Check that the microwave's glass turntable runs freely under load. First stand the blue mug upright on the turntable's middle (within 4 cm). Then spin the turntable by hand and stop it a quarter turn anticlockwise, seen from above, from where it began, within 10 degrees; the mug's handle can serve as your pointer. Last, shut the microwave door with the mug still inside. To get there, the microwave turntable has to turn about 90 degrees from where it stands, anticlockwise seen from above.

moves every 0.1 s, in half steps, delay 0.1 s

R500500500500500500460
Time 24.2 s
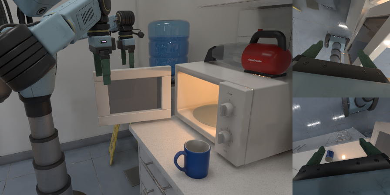C519 R466540416500600501462500592110e443513350 L476549516500600500538500408110e430507573

R501504497499510503460
R505510494497524509460
R510516491495538512460
R513520488493548511465e489470497
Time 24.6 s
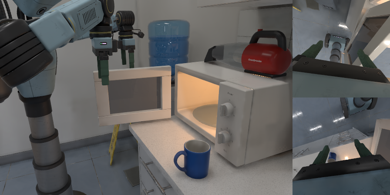C519 R467541415496600499473500596073e442511350 L476549516500600500538500408110e430507573

R516524484492554509500e477442499
R517526482489562506500e475432501
R522528483488568502500e486454502
R527530485490570495500e493472504
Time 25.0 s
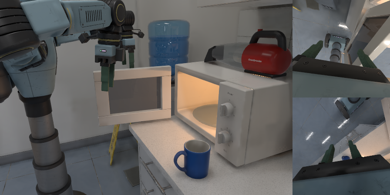C519 R471547412489599496517506598045e439501350 L476549516500600500538500408110e430507573

R531532486493570490500
R534532487498570486500
R536532487505570482500
R536534487512568479500
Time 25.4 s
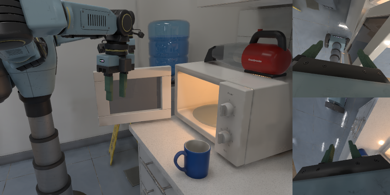C519 R478554409494600497565506576045e437497350 L476549516500600500538500408110e430507573

R536536487522564478500
R534538487531560480500
R532536488538554480500
R532532490543550478500
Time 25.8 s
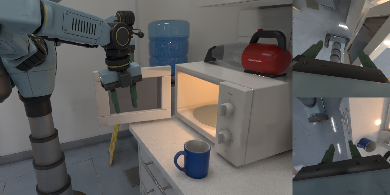C519 R486562406512598515592484537045e427491349 L476549516500600500538500408110e430507573

R532528490547546477500
R532524490550546478500
R536522489551546476500
R538522488551546476500
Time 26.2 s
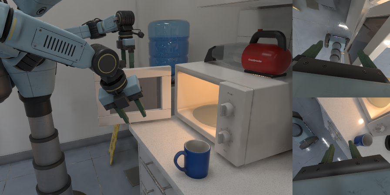C519 R493568403537584539593463493045e415490347 L476549516500600500538500408110e430507573

R538522486549548476500
R539524484548550479500
R538526480548550481500
R537528478548550481500
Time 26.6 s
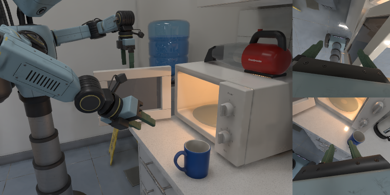C519 R501573400565559548575460447045e412495345 L476549516500600500538500408110e430507573

R535530478547550483500e529552493
R534532475548548485500e546544498
R532530475548542485500
R529522478544534486500
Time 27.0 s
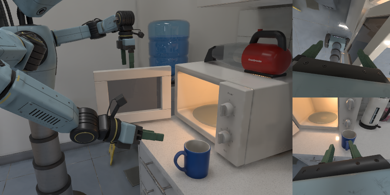C519 R509580395587533537545478413045e417507343 L476550516500600500538500408110e430507573

R522518483536526487500
R517514486528518489500
R510508493518510492500
R505502496
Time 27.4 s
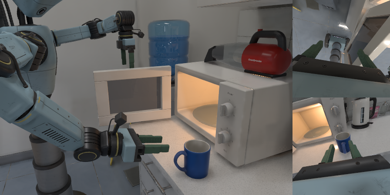C519 R514584392595517528529499404045e427515344 L476549516500600500538500408110e430507573

hold
hold
R503504501
R514526504500502500500
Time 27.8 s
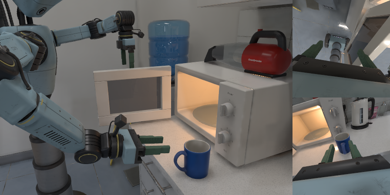C519 R514584391595515527528500404045e428516344 L476549516500600500538500408110e430507573

R526548509
R535562512
R540564513
R542550514
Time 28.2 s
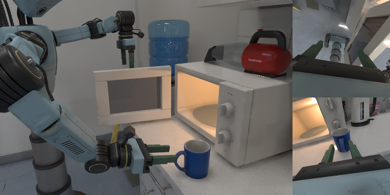C519 R520594393595515527527500404045e437522348 L476550516500600500538500408110e430507573

R540534513
R525518507
hold
R500500500
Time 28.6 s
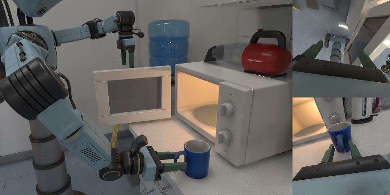C519 R527601395595515527527500404045e446529353 L476550516500600500538500408110e430507573

R500500500500502500460
R500500500500502500460
R500500500500500500460
R500500500500500500472
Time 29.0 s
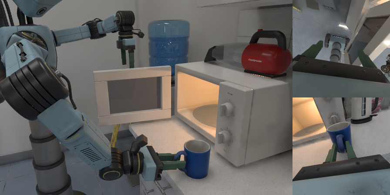C519 R527601395595515526526500403021e447529353 L476549516500600500538500408110e430507573

hold
hold
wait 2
R499472504500498500500
R498446515500496500500
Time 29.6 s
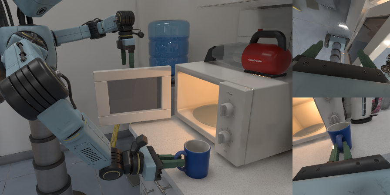C519 R527601395595515526526500403014e447529353 L476549516500600500538500408110e430507573

R495436544499490498500
R488446575501482497500
R488460596501478497500
R487470607501476497500
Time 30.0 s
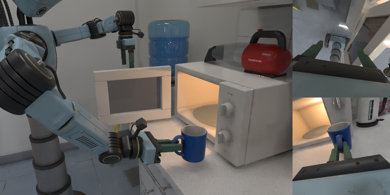C519 R525590404593516533534500406014e442524350 L476549516500600500538500408110e430507573

R485476612501476497500
R484480610500476500500
R486484595500480500500
R488488575501484497500e531508519
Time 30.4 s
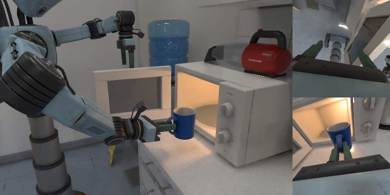C519 R522585428586517549550500413014e446526352 L476549516500600500538500408110e430507573

R495492544501490497500
hold
hold
hold
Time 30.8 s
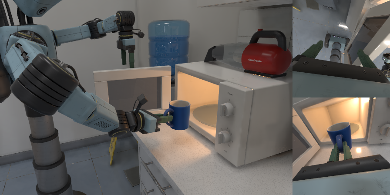C519 R521583439581516556557500418014e451527355 L476550516499600500538500408110e430507573

R522498516
R546500534
R568500548501500497500
R575500552
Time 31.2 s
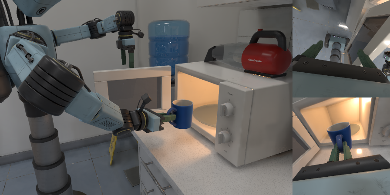C519 R526583442581516556556500417014e455529358 L476549516500600500538500408110e430507573

R581498556e558516557
R581500556e557510562
R581500556
R578504555
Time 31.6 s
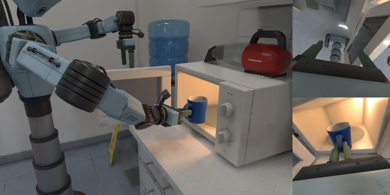C519 R543583454581516556557500418014e467532370 L476549516500600500538500408110e430507573

R576506554
R573510551499500498500
R570510541
R565508534e526514563
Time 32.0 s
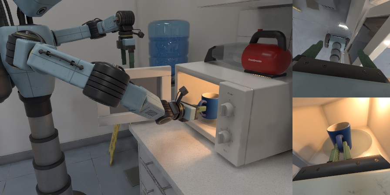C519 R560585466581516556557500418014e476537385 L476549516500600500538500408110e430507573

R558506526
R549504522
R531510511
R516512505
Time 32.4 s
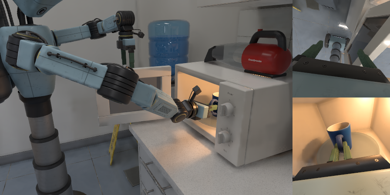C519 R573586472581516556557500418014e481540397 L476550516500600500538500408110e430507573

R506510498
R500510500498500501526
R499510498
hold
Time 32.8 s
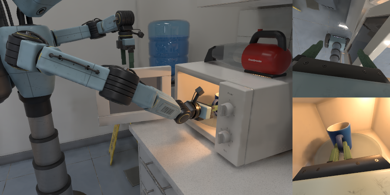C519 R575587473582514556556500417016e481542400 L476549516500600500538500408110e430507573

hold
hold
hold
hold
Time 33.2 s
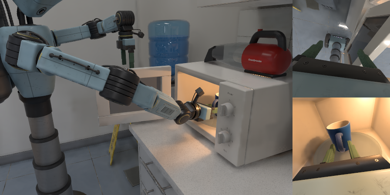C519 R575588473582515556556500417040e481542400 L476549516500600500538500408110e430507573

R476498484
R452496469501500502500
R444498474499500504500
R446504496496502508500
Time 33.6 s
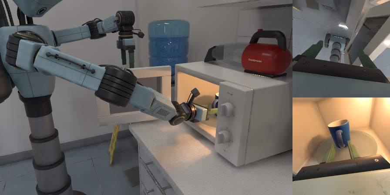C519 R568588469582516556556500417040e479541394 L476549516500600500538500408110e430507573

R466512532491502511500
R487516559488502514460
R493518571488502516500e528474562
R494518569488504516500e529470571
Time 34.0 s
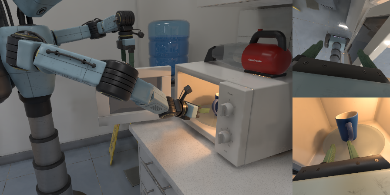C519 R562590477580527553555500417030e480537394 L476549516500600500538500408110e430507573

R495516564490504516500
R495518558490504516500
R497518539
R499520517497502505500
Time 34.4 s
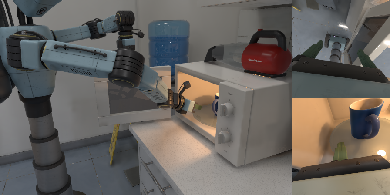C519 R561594491578539549553500415000e486531409 L476549516500600500538500408110e430507573

R499522504
R497520499
R491514478500504500500
R486508454498510501500
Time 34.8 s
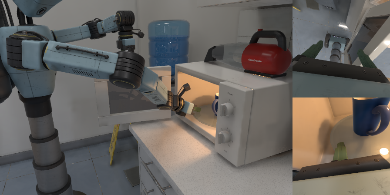C519 R561598492578540548552500415000e486533413 L476549516500600500538500408110e430507573

R487508439498512501500
R493508437501512502500
R501508437501514502500
R509508436499514503500
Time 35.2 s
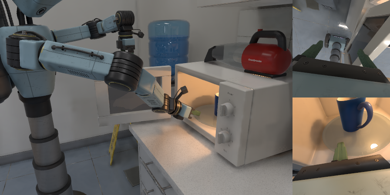C519 R558598480582540542545500411000e484533404 L476549516500600500538500408110e430507573

R518508438498514501500
R525508440498514501500e494494481
R533508444499514503500e496494489
R538508446499514503500e498496492
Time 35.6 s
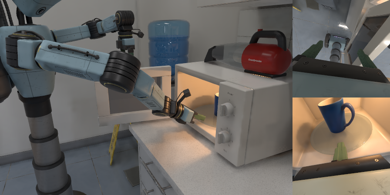C519 R561598467585540533536500407000e483532398 L476549516500600500538500408110e430507573

R544508453498512501500e500502500
R548508460500512500500e503506510
R551508467500512500500
R547506475499512503500
